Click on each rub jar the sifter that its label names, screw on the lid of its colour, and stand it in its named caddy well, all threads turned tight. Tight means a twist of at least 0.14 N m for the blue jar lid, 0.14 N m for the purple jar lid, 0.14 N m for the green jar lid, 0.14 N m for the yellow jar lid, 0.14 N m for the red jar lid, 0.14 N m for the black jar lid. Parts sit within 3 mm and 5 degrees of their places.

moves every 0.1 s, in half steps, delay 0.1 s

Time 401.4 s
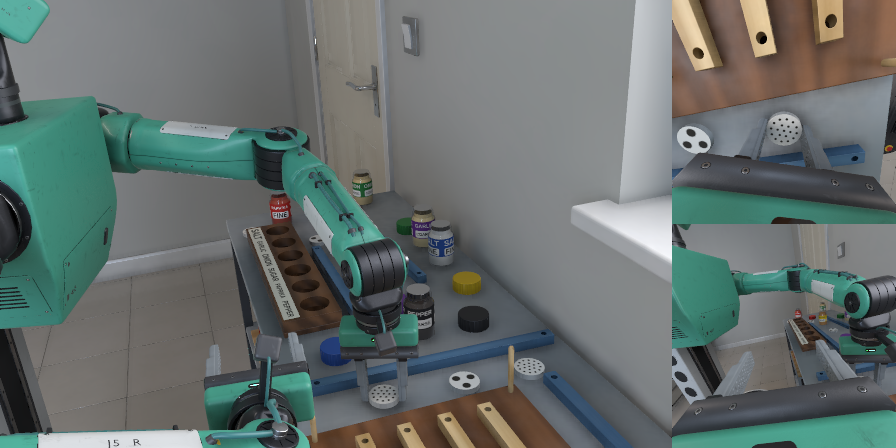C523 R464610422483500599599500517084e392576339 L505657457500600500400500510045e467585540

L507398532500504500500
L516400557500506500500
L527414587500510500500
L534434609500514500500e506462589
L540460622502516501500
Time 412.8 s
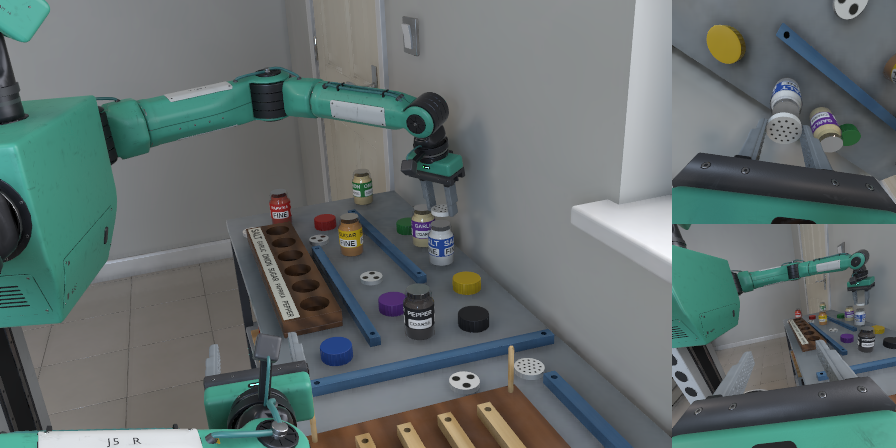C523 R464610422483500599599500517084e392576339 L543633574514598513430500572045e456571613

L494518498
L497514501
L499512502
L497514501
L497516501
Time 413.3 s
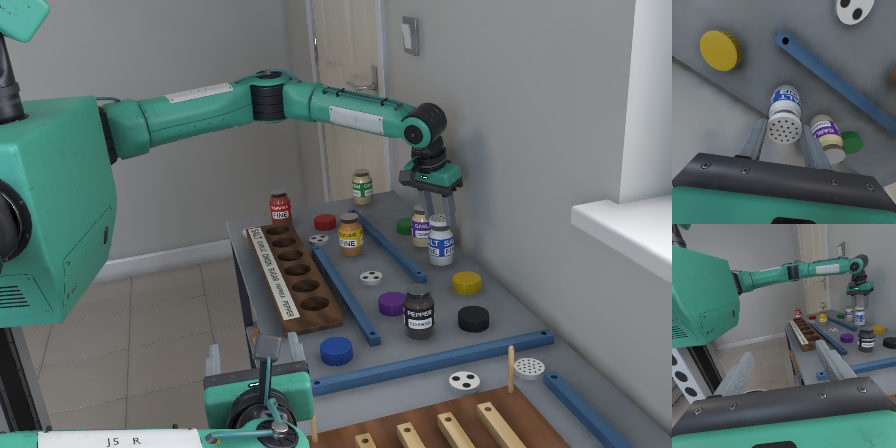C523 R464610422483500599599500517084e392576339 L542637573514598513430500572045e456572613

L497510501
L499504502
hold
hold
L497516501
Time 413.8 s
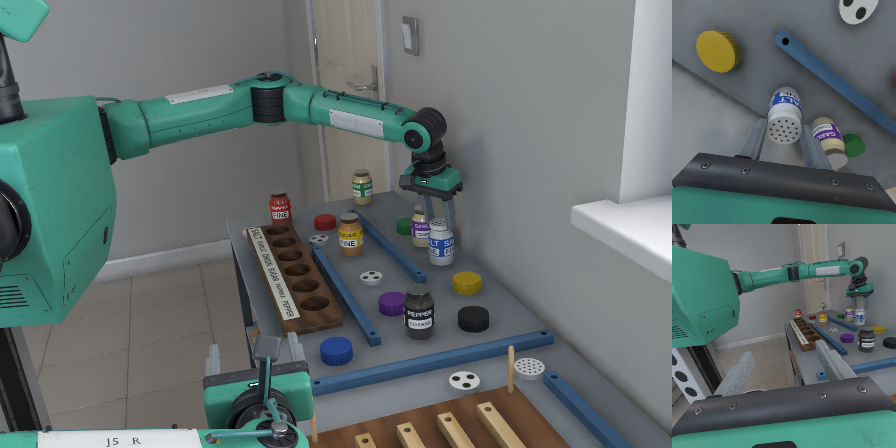C523 R464610422483500599599500517084e392576339 L542639573514598513430500572045e456573613

L497526501
L497532501
L497536501
L497536501
L497532501
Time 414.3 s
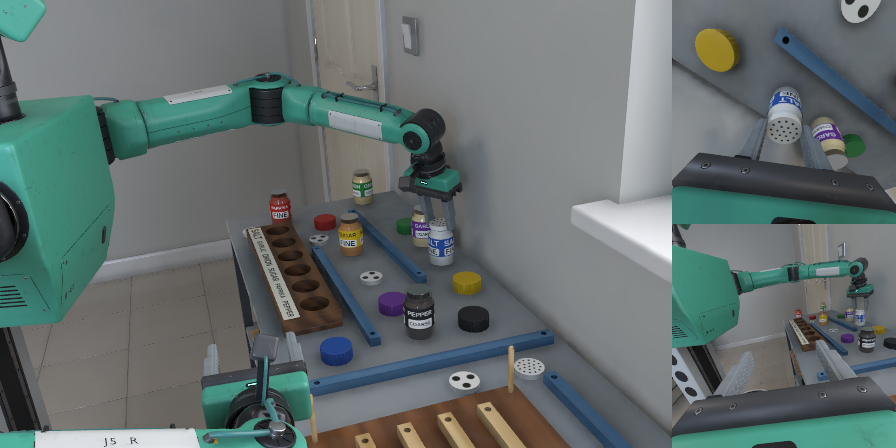C523 R464609422483500599599500517084e392576340 L542640573515598514430501571045e456574613

L497516501
L497498501
L497486501
L496478499
L494476501
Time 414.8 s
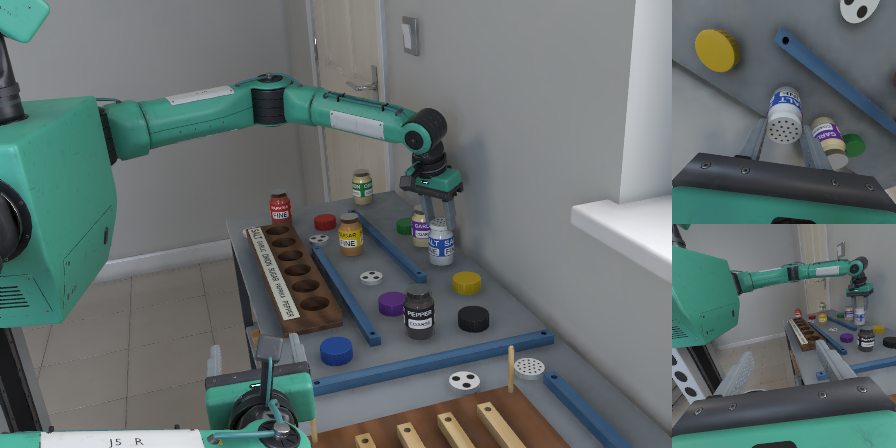C523 R465610422483500599599500517084e392576339 L543639573514598514430500572045e456574613

hold
hold
L499498502
hold
hold
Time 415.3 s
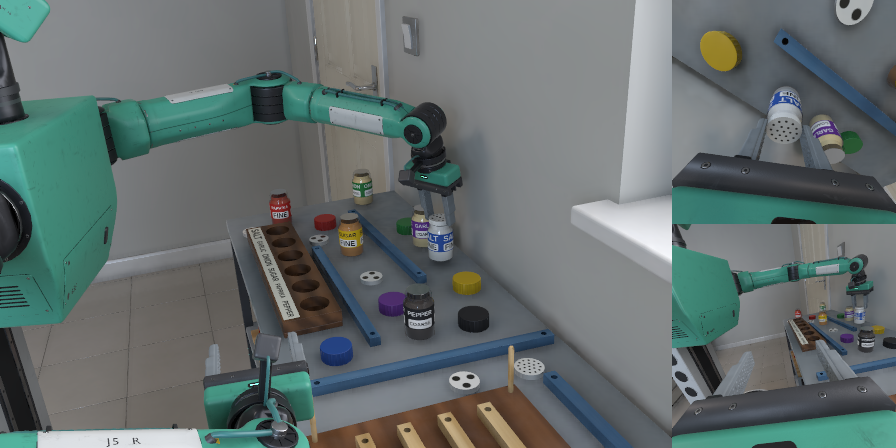C523 R464610422483500599599500517084e392576339 L542637573514598513430500572045e456573613

L488496504500496500500
L478496507500490500500
L473496508500488500500e491494513
L471498507500488500500e491494513
L481504504e495502507
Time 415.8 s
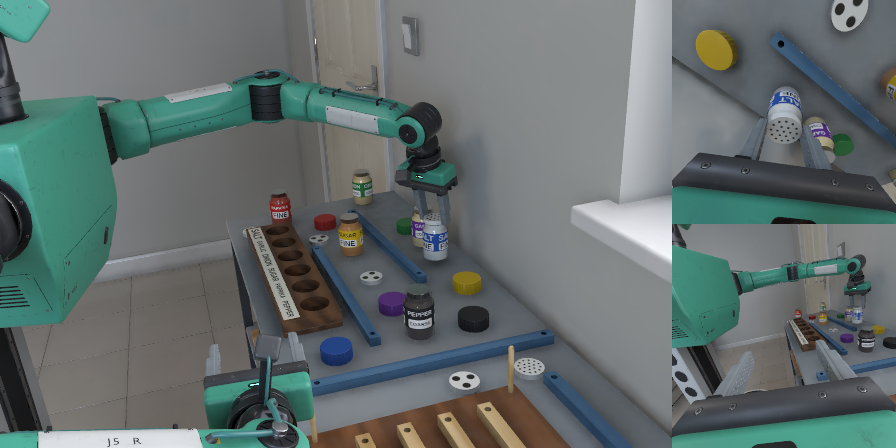C523 R464610422483500599599500517084e392576339 L539637574513598514426500568045e454572616

L493508503e501506498
L497512501e503508495
L497514501500500500515e503508495
hold
L499502502
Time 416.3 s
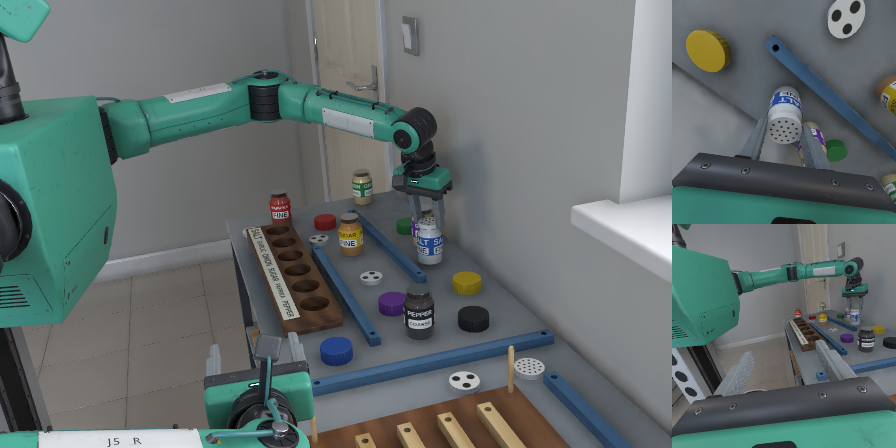C523 R464610422483500599599500517084e392576339 L537639574512598515424500565053e454573617

hold
L497498501
L491484489
L481470475500496500500
L466466450500494500500
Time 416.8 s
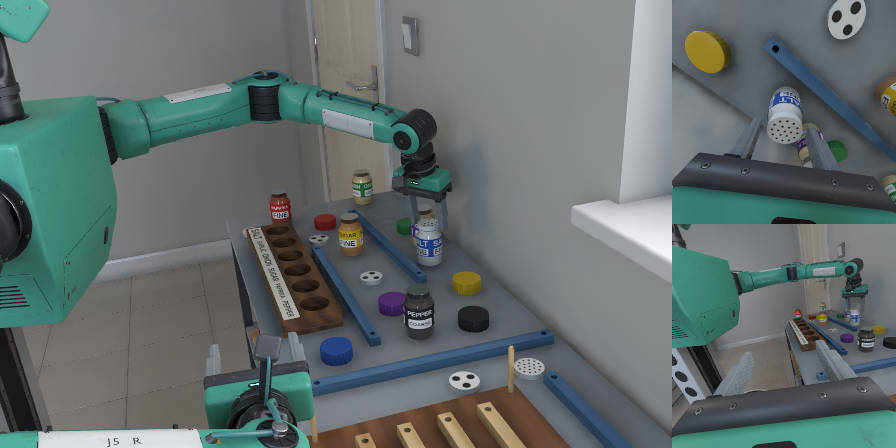C523 R464610422483500599599500517084e392576339 L536639573512598515424500565060e454573617

L453474427498490499500
L441484406498488499500e515488474
L433494393500488500510e522486462
L429498385500488500500
L429500385500486500500
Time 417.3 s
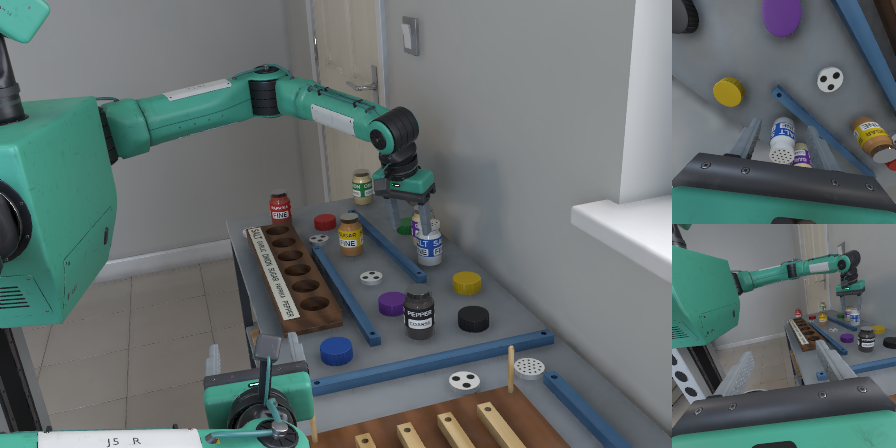C523 R464610422483500599599500517084e392577339 L524633553511598516419500558066e456569612

L429500385500486500500
L429500385497486501500e531498431
L429498385493486503500
L427498384492486504500
L426500386489486505500
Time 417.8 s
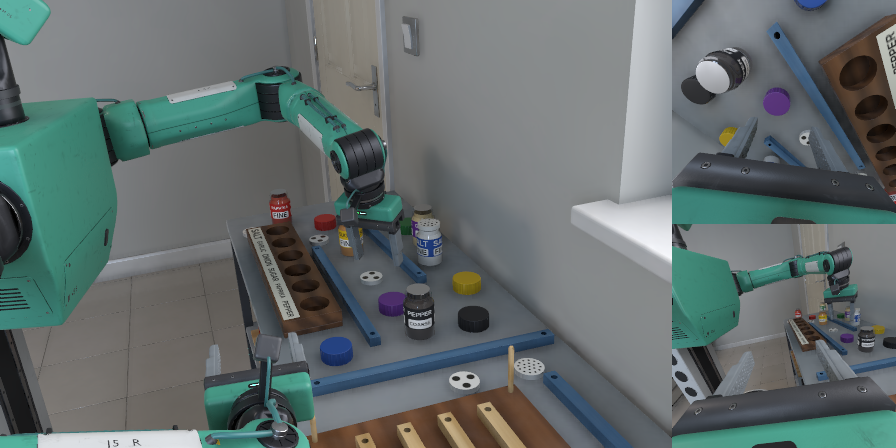C523 R464610422483500599599500517084e392577339 L506633522509598516412500548070e463568597

L427502387489488505500e521514427
L435506397489488505500e517510429
L445516411489490505500
L460540438489492505500
L475560463488496504500
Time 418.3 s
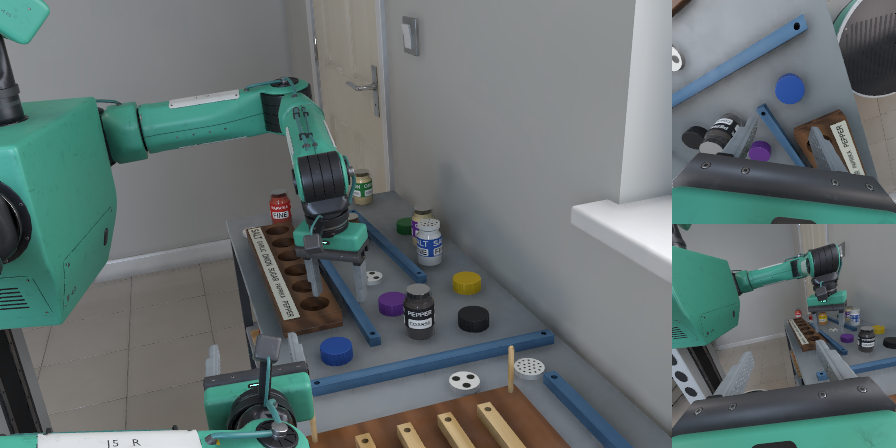C523 R464610422483500599599500517084e392577339 L489635494503600509407500537070e468572579

L487558484488498504500
L496542495491500503500
L500520500493500503500
L499506502
hold
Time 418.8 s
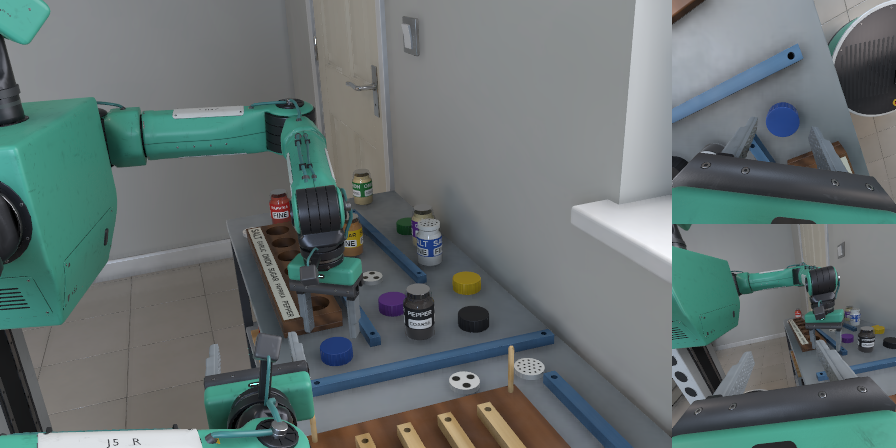C523 R464610422483500599599500517084e392577339 L486647488500600500406500535070e469582577

hold
hold
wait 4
L502508508
L504518512
L502534511
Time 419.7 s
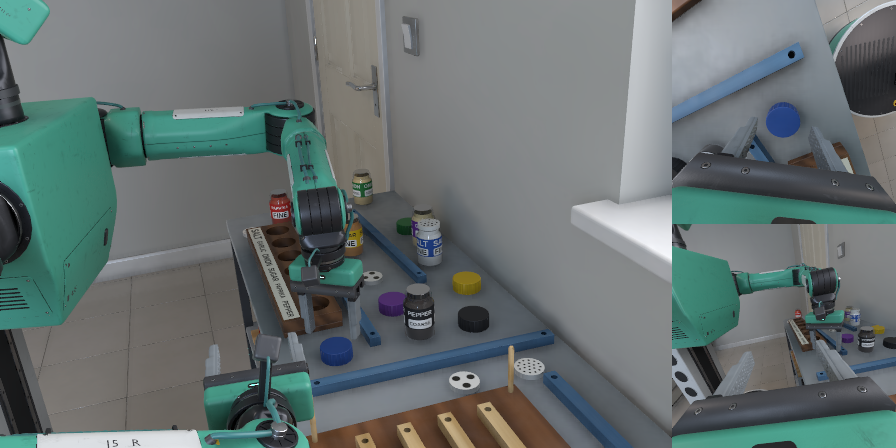C523 R464610422483500599599500517084e392577339 L486649489500600500406500535070e468582578

L500542507e498518499
L499538504
L499526502
L499516502
L499510502500500500460
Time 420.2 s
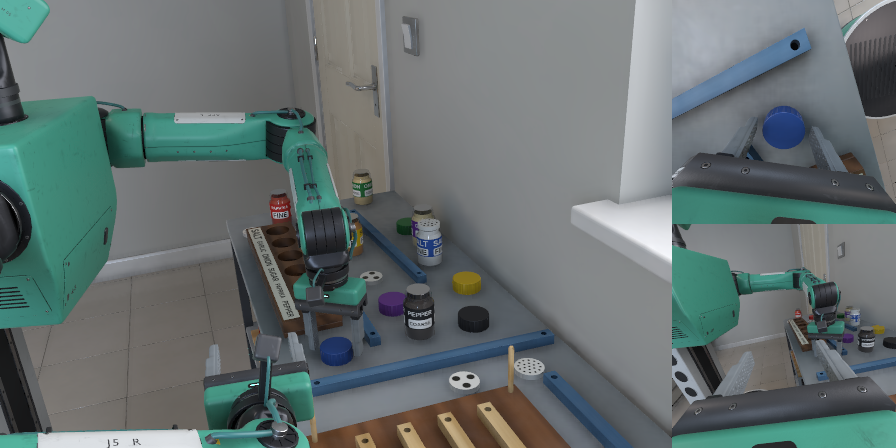C523 R464610422483500599599500517084e392576339 L487658490500600500406500535070e468586579

L499506502501500498460
L499502502501500498460
L499502502500500500490
L499502502500500500490
L499502502498500499490
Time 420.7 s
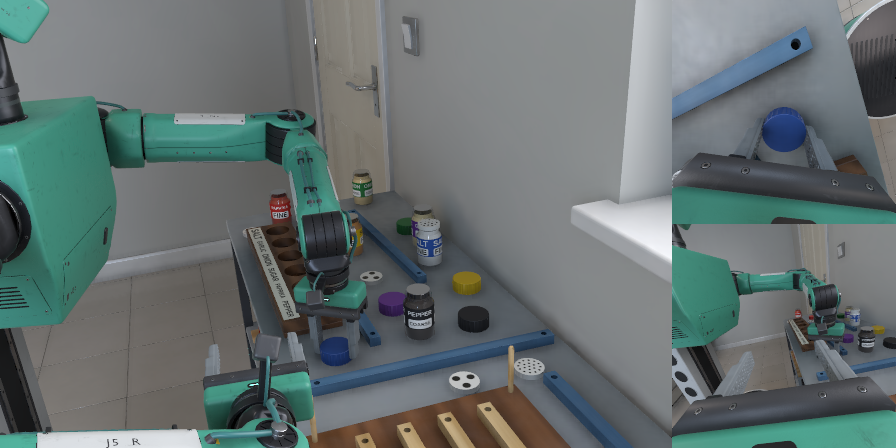C523 R464610422483500599599500517084e392576339 L487659490500600500407500535053e468587578

hold
hold
hold
L499486502
L499466504
L504432515500496500500
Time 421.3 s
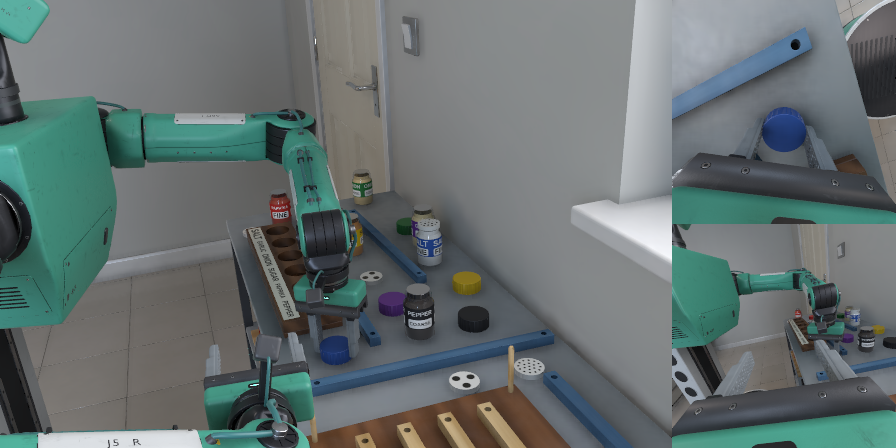C523 R464610422483500599599500517084e392576339 L487657490500600500407500536053e468587579

L511408530500492500500e499448526
L526398557500486500500
L542402583500480500500
L554426605502474501500
L559450619502470501500
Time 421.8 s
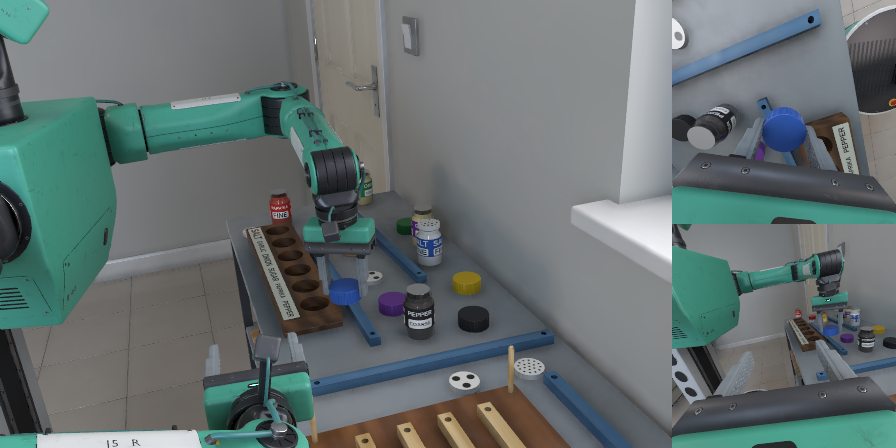C523 R464610422483500599599500517084e392577339 L494634504500600500403501524053e466575589

L563476624500468500500e470484574
L563490624500468500500
L563498624500468500500
L563498624501468498500
L563500624501468498500e471500548
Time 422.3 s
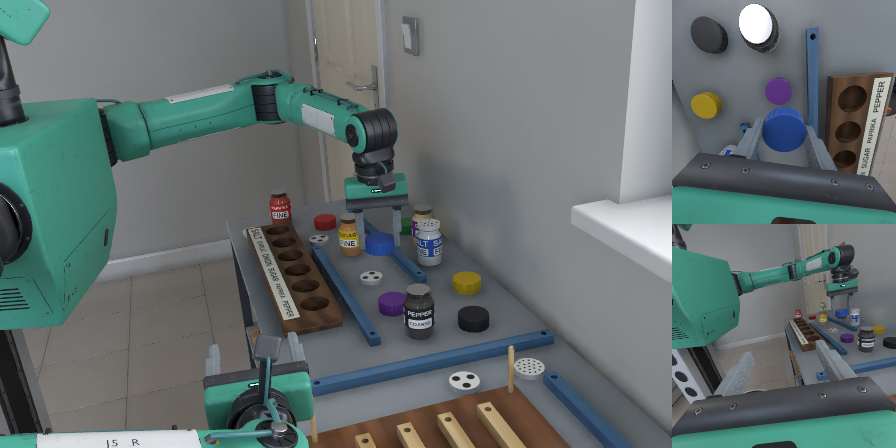C523 R464610422483500599599500517084e392577339 L510630536500600500400500495053e458572609

L563498624501468498500e476496539
L563498624500468500500
L561498620500468500500
L556500609501472498500
L548498596501476498500
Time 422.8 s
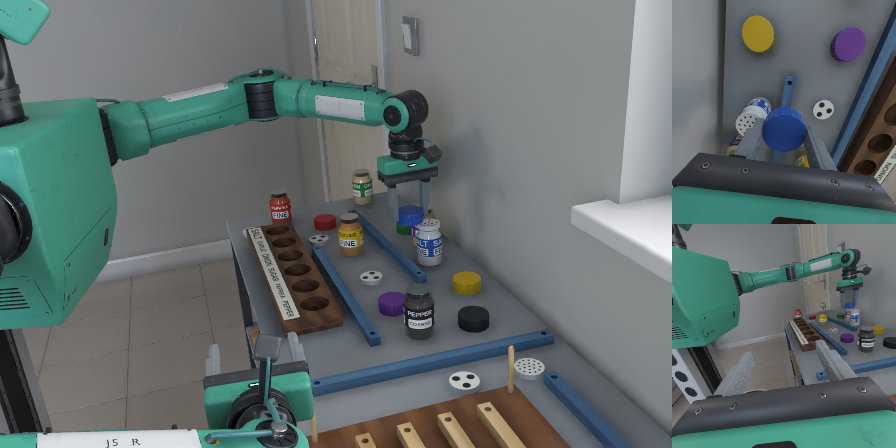C523 R464610422483500599599500517084e392577339 L527630567500600500406499466053e452573620

L533498569501482498500e499500502
L519498542501490498500e501498498
L508498520501496498500e503494495
Re506504502 Le503500495
hold
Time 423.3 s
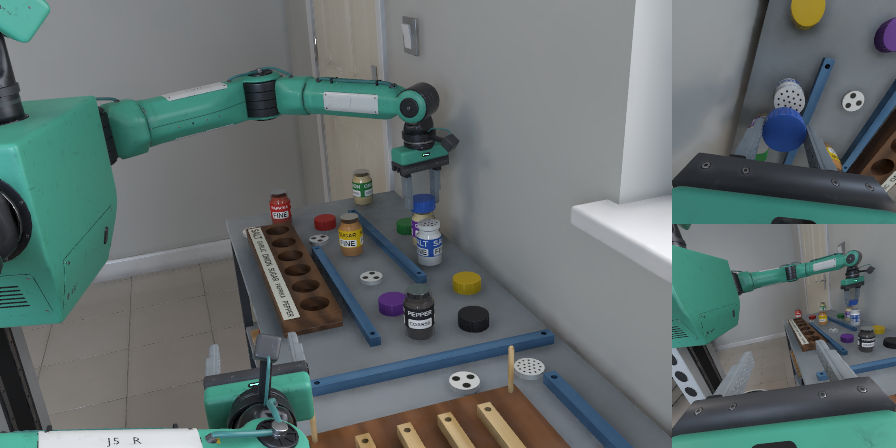C523 R464610422483500599599500517084e392576339 L534630581500600500410500456053e451572621

hold
hold
hold
L498500499
hold
hold
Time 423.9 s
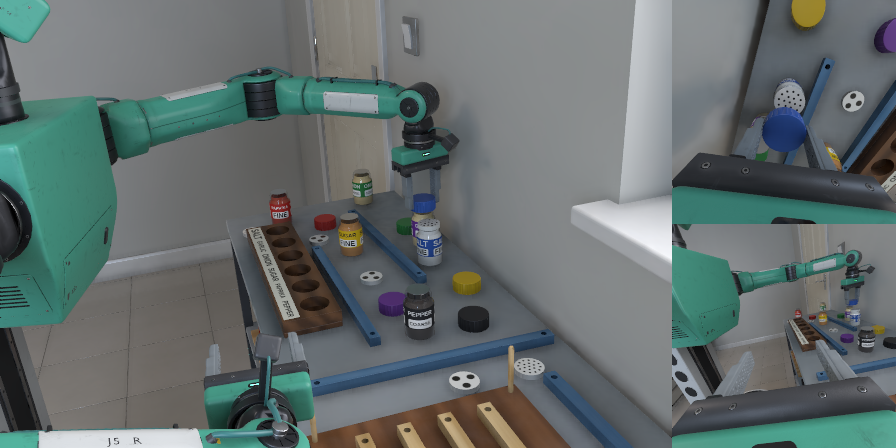C523 R464610422483500599599500517084e392576339 L534630580500600500410500456053e451572621

L497498501
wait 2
L500502493
L504506483
L509514472
L509518470
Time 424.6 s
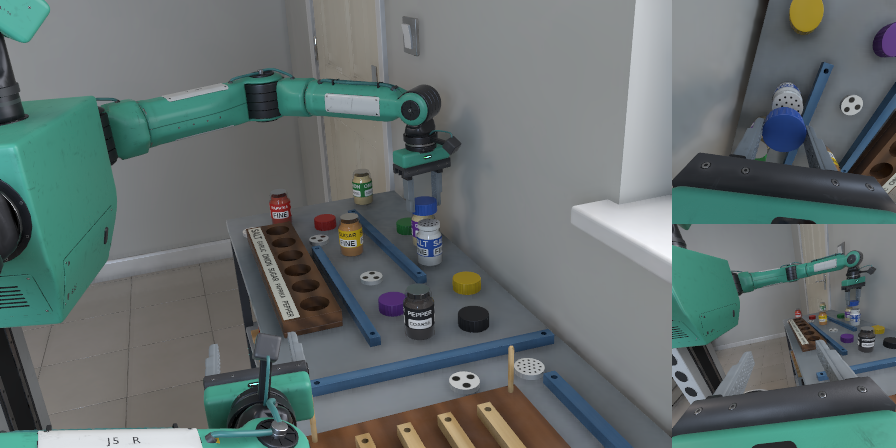C523 R464610422483500599599500517084e392576339 L535631578500600500410500456053e452573620

L505516479
L500510493500498500500
L497508501500488500500
L499510502500476500500
L499512502498468499500
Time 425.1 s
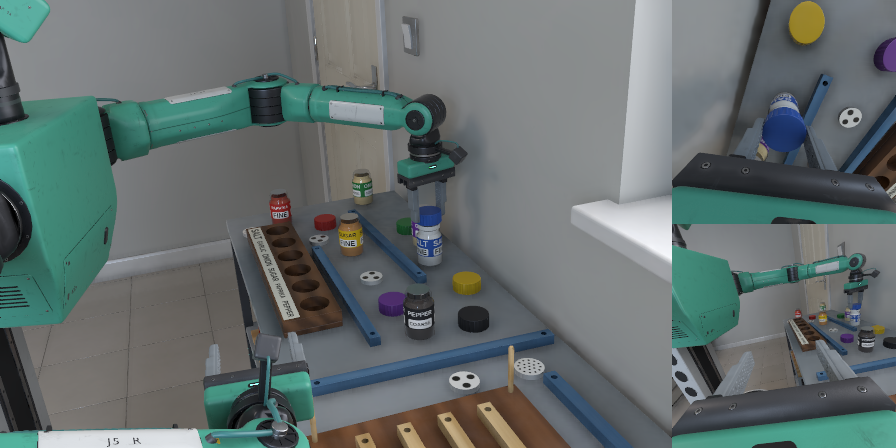C523 R464610422483500599599500517084e392576339 L536635574500600500413500451053e454575616

L497512501498466499500
L496508502500478500500
hold
L499498502
hold
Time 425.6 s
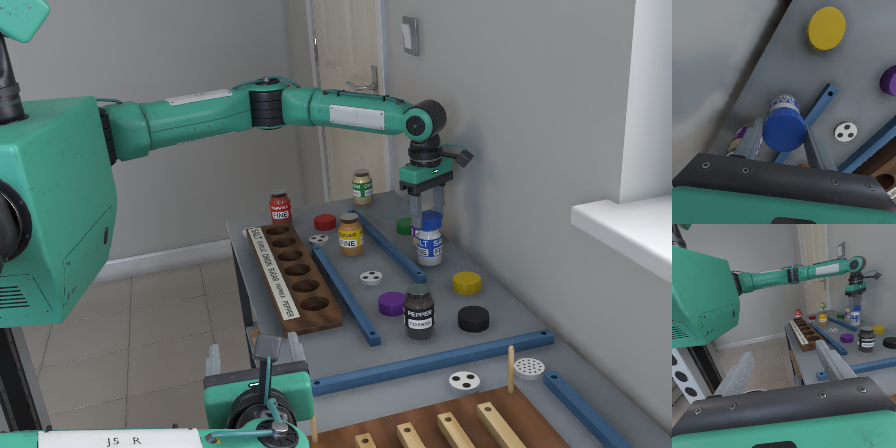C523 R464610422483500599599500517084e392576339 L536637574500600500424500436053e454577616

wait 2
L497506501
L497514501500502500500
L497518501500514500500e505504493
L499516502500530500500
L499508502500562500500
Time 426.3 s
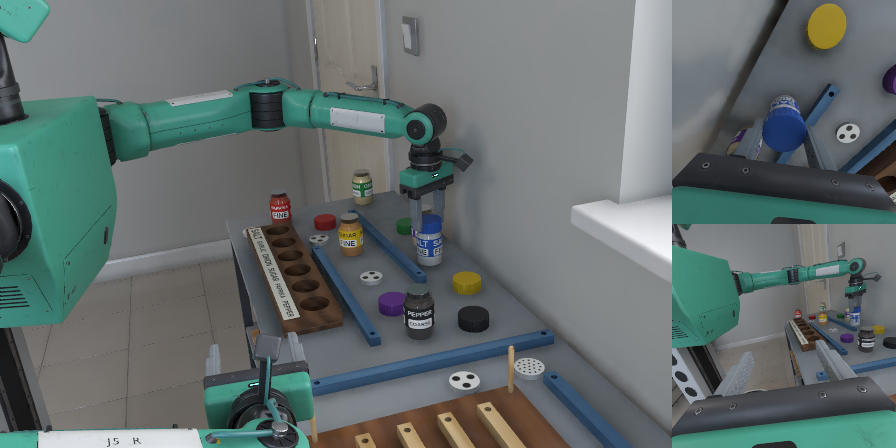C523 R464610422483500599599500517084e392576339 L536640574500600500421500439053e454577616

L498508503500592500500
L498508503502608501500e503504495
L498508503502612501500e503500495
L498508503502612501500e503502495
L496508502502612501500e503506495
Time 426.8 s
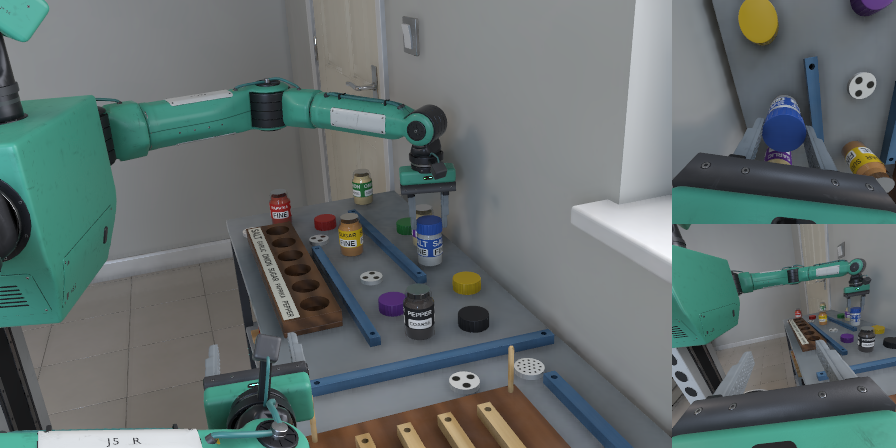C523 R464610422483500599599500517084e392576339 L536640574500600500401500512053e454577616

L496508502502612501500e503506495
L496508502502612501500e503506495
L498508503502612501500e505506493
L498508503502612501500e505506493
L495508504502612501500e502506497
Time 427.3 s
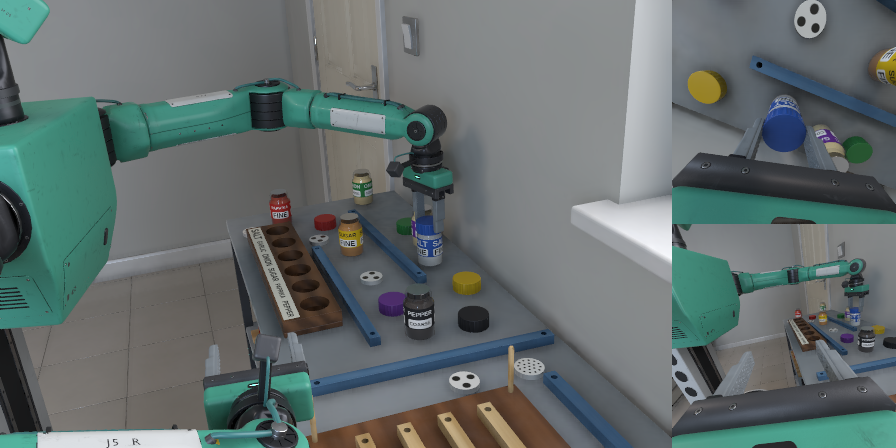C523 R464610422483500599599500517084e392576339 L536640574500600499457501590053e454578616

L495508504503612499500e506504495
L495508504503612499500e506504495
L497508505503612502500e502504494
L497508505503612502500e506506492
L498508503503612499500e503504495
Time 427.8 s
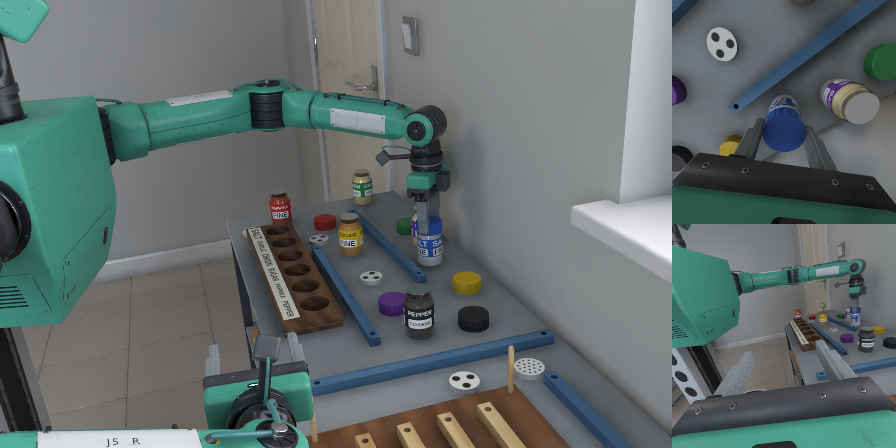C523 R464610422483500599599500517084e392576339 L536640574500600499553501585053e454578616

L498508503503612499500e503506495
L497508505503608499500e502504497
L497508505503594499500e502504497
L498508503503574499500
L498508503503542499500
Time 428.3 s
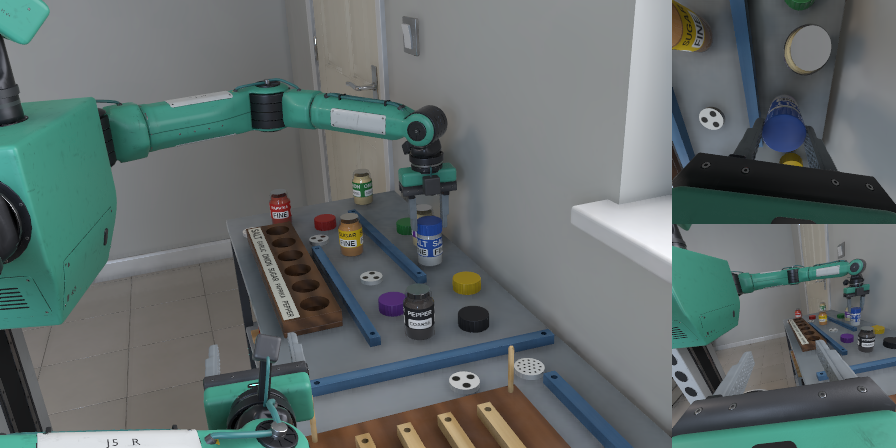C523 R464610422483500599599500517084e392576339 L536640574500600499600500505053e454578616

L498508503501516498500
hold
hold
R504498515500498500500 L498502503
R513498531500496500500 L498492503
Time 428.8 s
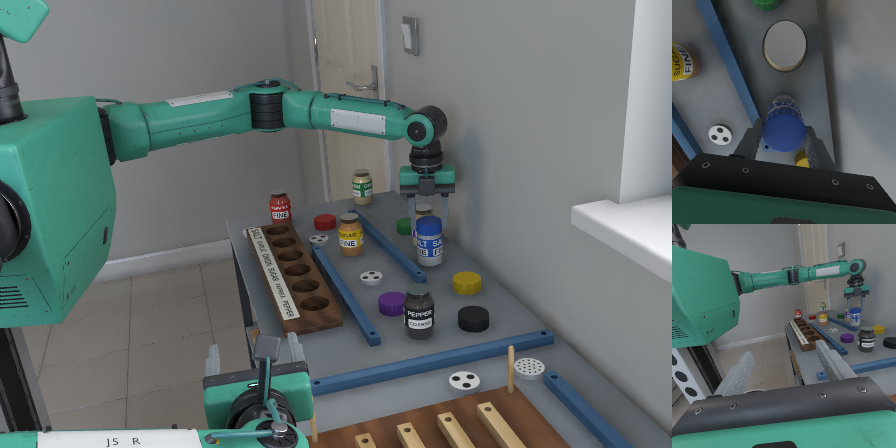C523 R464610422483500599599500517084e392576339 L536640574500600499599500486053e454578616

R525498559500492500500 L498476503
R534498584500488500500 L496456502500498500500
R540498608500484500500e616498543 L486428500500488500500
R542498622500484500500e624498556 L473404496500474500500
R540498632500484500500e626496568 L449390489500448500500
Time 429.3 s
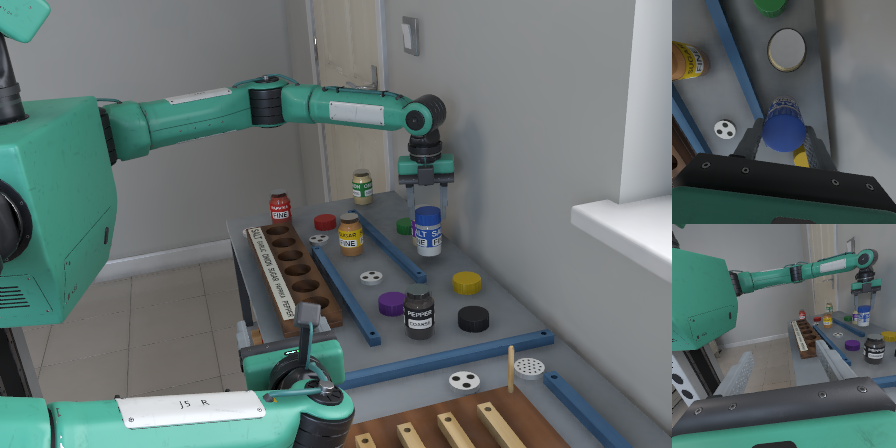C523 R472610439475500597597500525084e410576345 L535633574500600500599500490053e454575617

R533500635500486500500 L426388483500424500500e474448531
R525498636498486499500 L410388479498406499500e464446538
R519498635498488499500 L399394477498394499500e462450537
R511498636500488500500 L393416475498388499500e465464534
R502498638500490500500 L393440475500388500500e467472531
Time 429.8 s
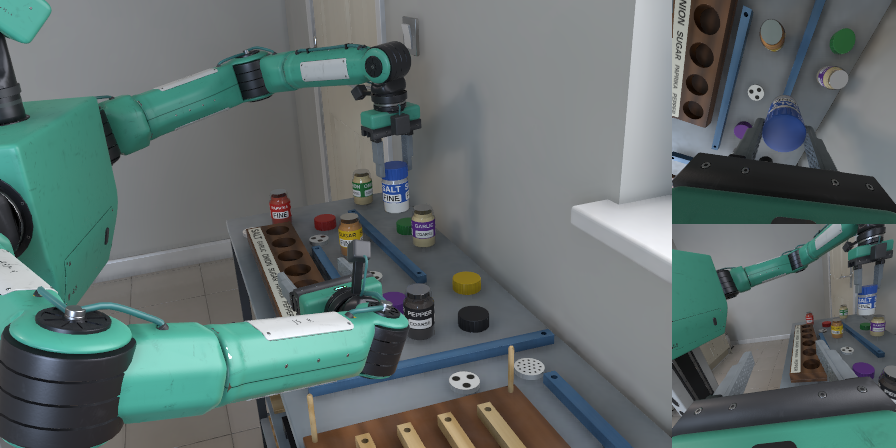C523 R481610474461500592592500539084e439576364 L517605569501600500583499556053e445561627

R492500638500492500500 L394468473499388502500e468482529
R483500637500492500500 L394488473497386501500e468488529
R472500636500494500500 L394498473497386501500e470492526
R464496633500496500500 L394498473498388499500e469486524
R453498628500496500500 L394498473498388499500e472486520
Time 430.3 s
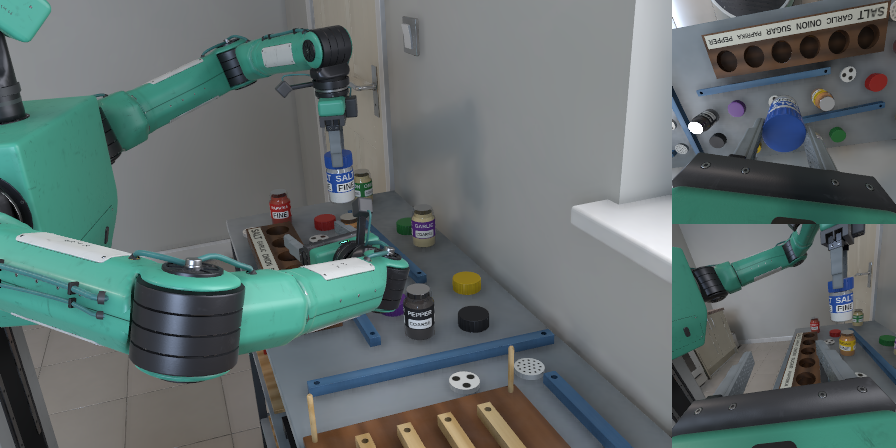C523 R479610510453500588588500547084e458579388 L489597562500600500495500600053e435556635

R447498626 L394498473498390499500e474484516
R441498624 L403498475497398501500e479484512
R437498619501500498500 L417498476497410501500e483486510
R441500607 L441498484499434502500e491488503
R446500592 L462500488499460502500
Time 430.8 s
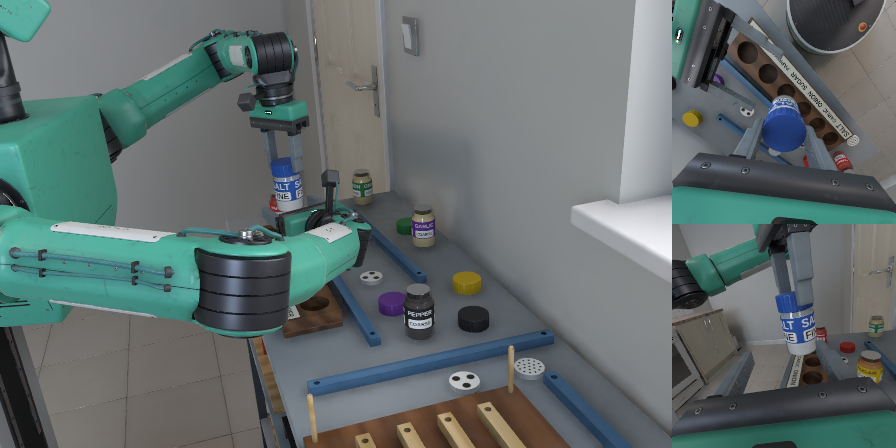C523 R466610544450500587587500550084e467583412 L464597556501600500417501556053e428551640

R461498563 L481498492500482500500
R475498536 L492498494500494500500
R488498514
hold
R498498499
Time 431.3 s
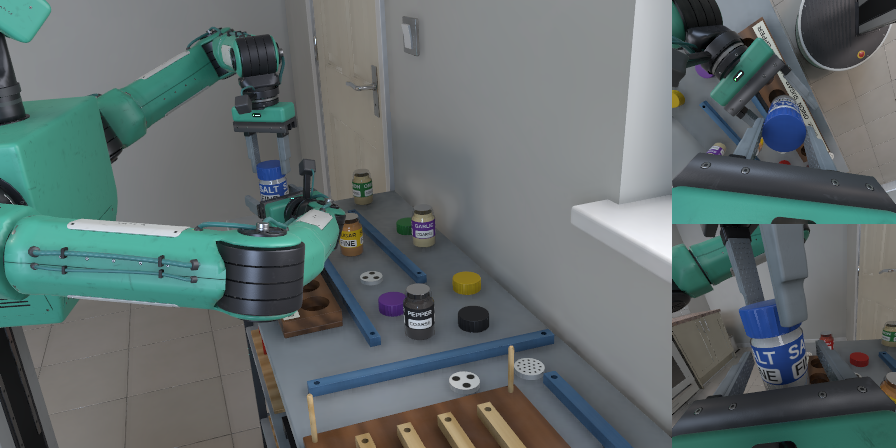C523 R457610559451500587587500549084e469586424 L460597555500600500408500539053e428550640

hold
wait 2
R498498496 L498496496
R497498493
L498496496
hold
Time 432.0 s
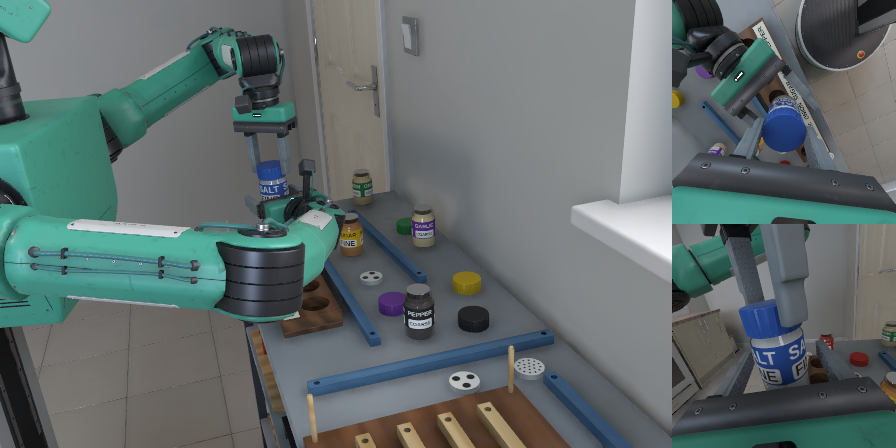C523 R457610559451500587587500549084e469586423 L460597554500600500408500539053e428550640

hold
hold
R498498499500500500467
hold
hold
hold
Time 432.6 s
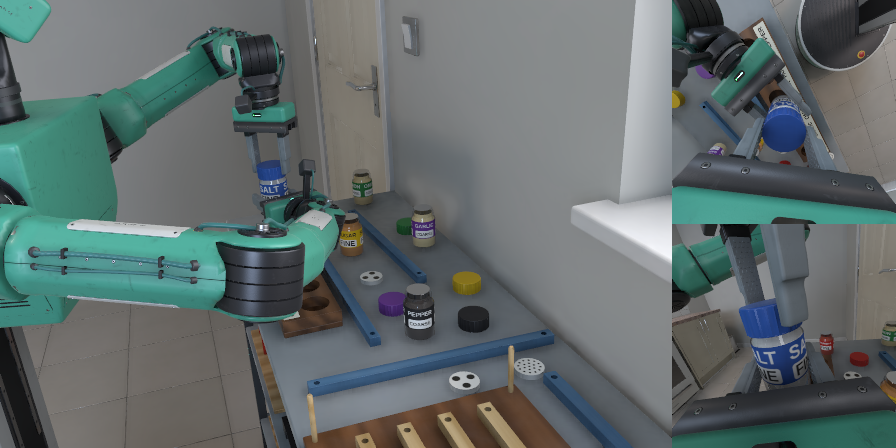C523 R457610559451500587587500549053e469586423 L460597554500600500408500539053e428550640

R498498499500500500497
hold
L497496498500512500500
L497496498500532500500
L497498498500558500500
L498498496502584501500
L498498496502598501500e508512498
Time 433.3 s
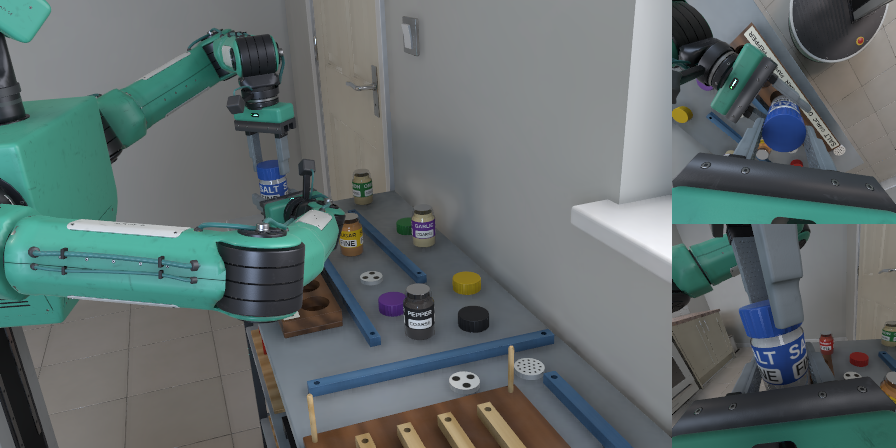C523 R457610559451500587587500549053e469586423 L460597555500600500419500559053e428551640

L498496496502604501500
L498496496499606502500
L498498496499606502500e506514499
L498498496500606500500
L498496496500606500500
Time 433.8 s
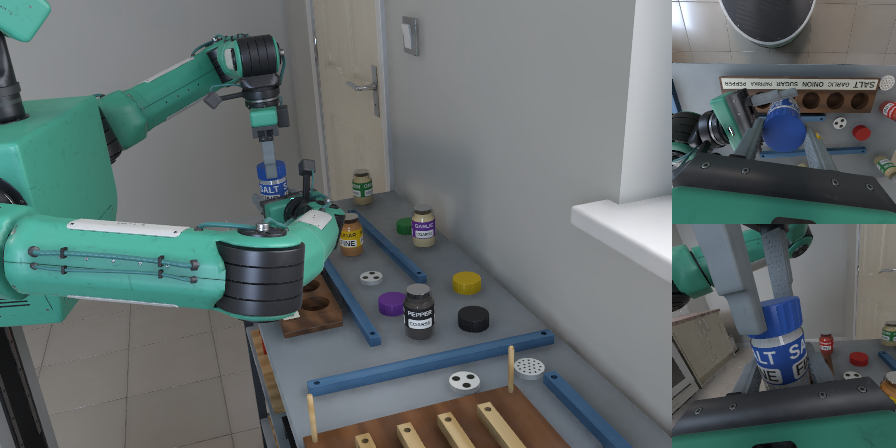C523 R457610559451500587587500549053e469586423 L460597554500600500499500600053e430555640

L498496496500604500500
L498498496500604500500e506514499
L498498496500606500500
L496496495500606500500
L496496495500606500500
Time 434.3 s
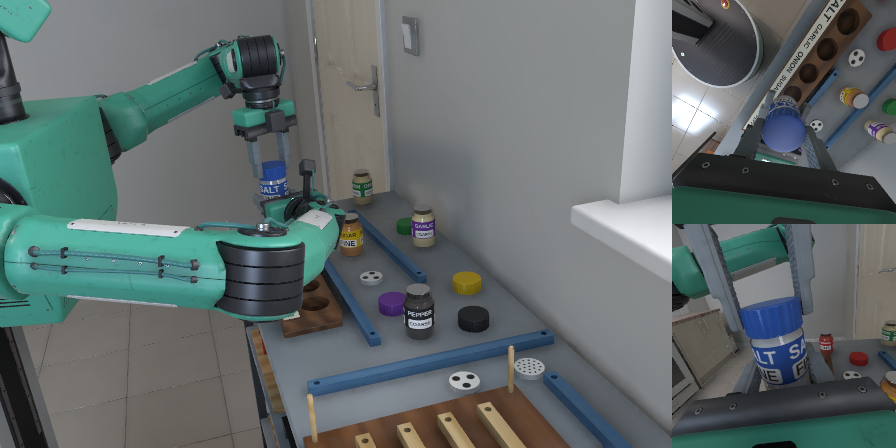C523 R457610559451500587587500549053e469586423 L460597554500600500581500559053e431559639

L498498496500606500500e506516499
R498498499 L498498496500606500500
L498496496499606502500
L496496495499606502500e504514501
L498498496500604500500
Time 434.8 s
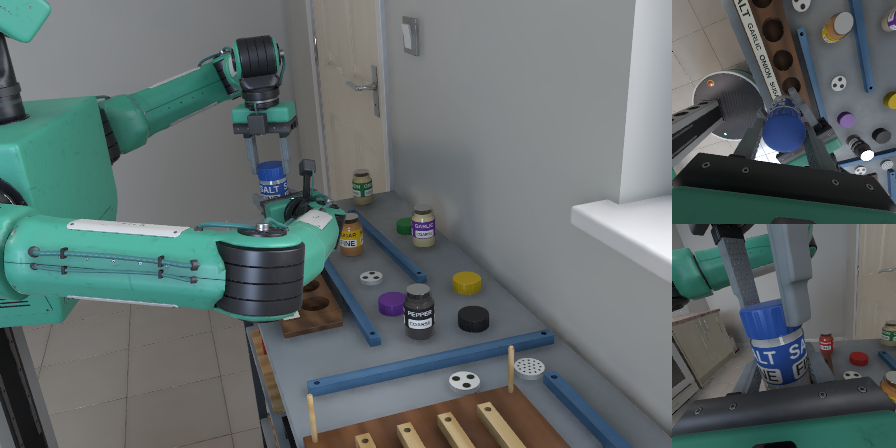C523 R457610559451500587587500549053e469586423 L460597554500600501595500467053e433563639

L495498497500604500500
L495498497499606502500e503514499
L498498496499606502500
L498496496499606502500
L496496495500598500500e498496503
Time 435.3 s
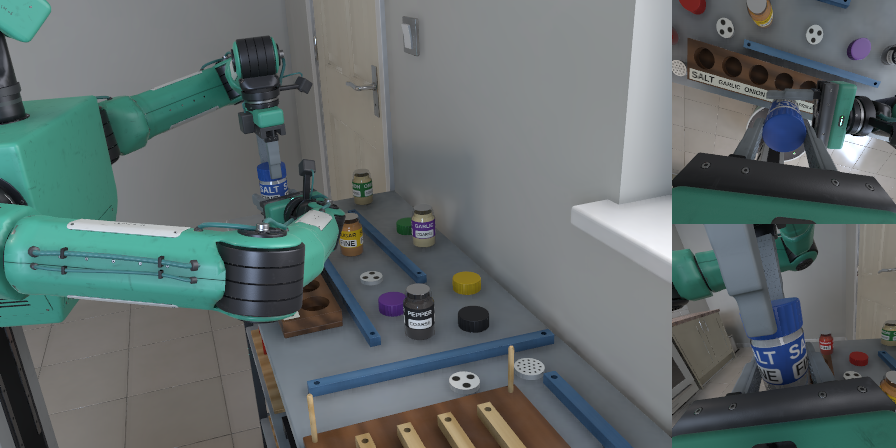C523 R457610559451500587587500549053e469586423 L460597554500600501529501404053e434566638

R499498497500498500508 L495498497500584500500e494486505
R498496496501496503507 L495496497500560500500
L496498499500530500500
hold
hold
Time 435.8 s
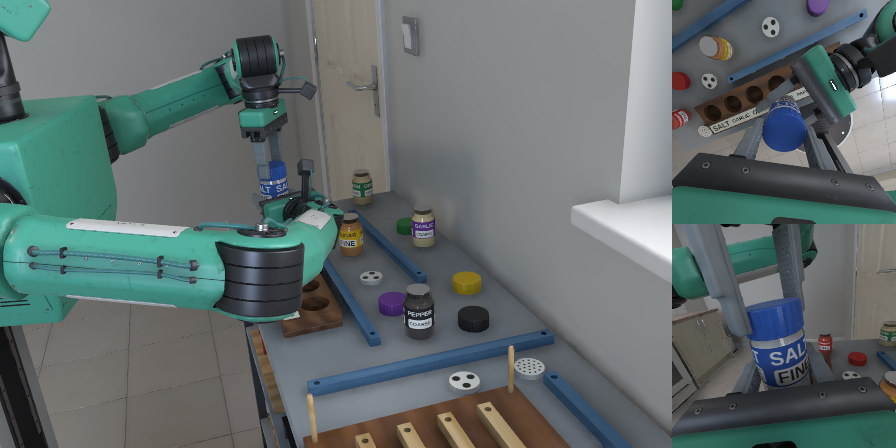C523 R457610559452500588588499548053e469586423 L460597554500600500469500405053e434565639

hold
hold
hold
R499498497500498500531
hold
hold
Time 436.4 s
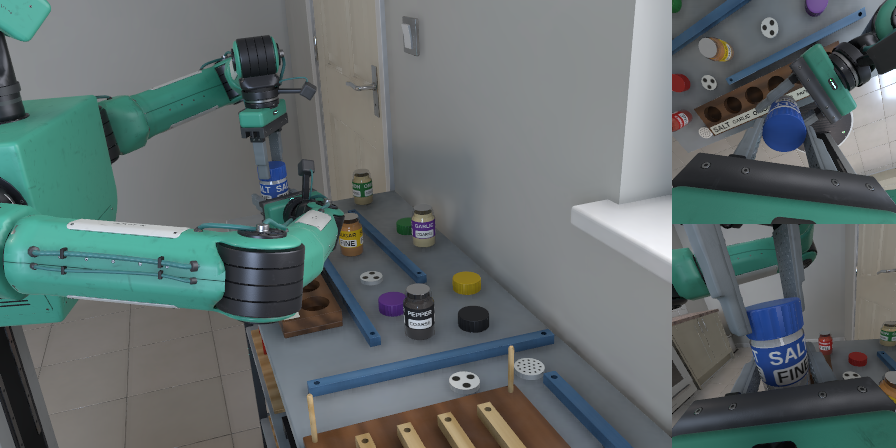C523 R457610559452500587587499548065e469586423 L460597554500600500468500405053e433565639

hold
R500496493
R506496480
R520498458 L495496504500496500500
R532500432 L491496516500490500500
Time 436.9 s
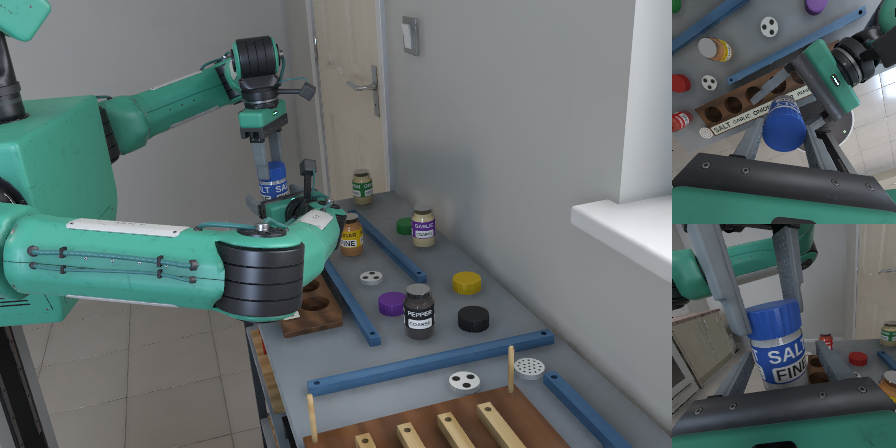C523 R458610558451500587587500549084e469586422 L460598554500600500468500405053e434565639

R538498407500502500500e485486427 L484496540500480500500
R537498387500504500500e478480409 L477496569500468500500
R526498374500506500500e466486394 L467496597500458500500
R508498372500510500500e454488383 L463496618500448500500
R492498378500512500500e446492388 L460506625501444498500
